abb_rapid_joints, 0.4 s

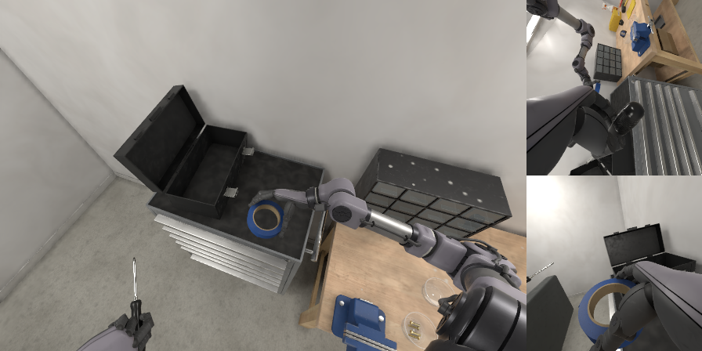R joints -17 48 128 73 -39 27, 421 -237 1192, 3 77 -64, 99 7 13, 96, tips 16 -15 122, 26 109 121, 5 109 122, -17 115 116, -42 110 98. L joints 1 22 134 72 -91 -89, 414 162 1201, 56 -31 -77, 39 92 -8, 20, tips 15 -30 124, 22 -65 125, 5 -64 125, -12 -43 56, -28 -40 51. Torso joints 700. Base. Head -40 54. Camera 215 -47 1804, 44 -38 -81, -65 -76 0
T_ROB_R: MoveAbsJ [-17.4,47.8,127.9,73.3,-39.3,26.6], vmax, fine, tool0;
T_ROB_R: g_MoveTo 96.0;
T_ROB_R: Set_thumb [16.1,-15.4,121.7];
T_ROB_R: Set_index [26.3,108.6,121.4];
T_ROB_R: Set_middle [5.0,109.0,122.5];
T_ROB_R: Set_ring [-17.0,115.2,115.9];
T_ROB_R: Set_little [-41.5,110.2,97.7];
T_ROB_L: MoveAbsJ [0.7,21.9,133.7,72.1,-90.8,-88.7], vmax, fine, tool0;
T_ROB_L: g_MoveTo 19.6;
T_ROB_L: Set_thumb [15.4,-29.9,124.0];
T_ROB_L: Set_index [22.1,-64.9,125.3];
T_ROB_L: Set_middle [5.0,-64.1,124.8];
T_ROB_L: Set_ring [-11.8,-43.0,55.9];
T_ROB_L: Set_little [-27.7,-39.9,50.8];
Set_torso [700.4];
Set_base [0.0,0.0,0.0];
Set_head [-40.4,54.4];

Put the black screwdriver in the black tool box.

T_ROB_R: MoveAbsJ [-17.7,48.1,128.0,73.2,-38.9,26.8], vmax, fine, tool0;
T_ROB_R: g_MoveTo 93.6;
T_ROB_R: Set_thumb [16.6,-1.4,125.8];
T_ROB_R: Set_index [25.4,101.1,123.6];
T_ROB_R: Set_middle [5.0,100.4,123.6];
T_ROB_R: Set_ring [-17.5,115.0,116.0];
T_ROB_R: Set_little [-41.9,110.3,97.7];
T_ROB_L: MoveAbsJ [0.6,21.8,133.8,72.0,-90.9,-88.6], vmax, fine, tool0;
T_ROB_L: g_MoveTo 5.0;
T_ROB_L: Set_thumb [16.6,-45.5,119.6];
T_ROB_L: Set_index [21.1,-55.4,122.5];
T_ROB_L: Set_middle [5.0,-56.9,122.1];
T_ROB_L: Set_ring [-11.7,-43.1,55.9];
T_ROB_L: Set_little [-27.4,-39.7,51.2];
Set_base [97.6,-2.4,9.5];
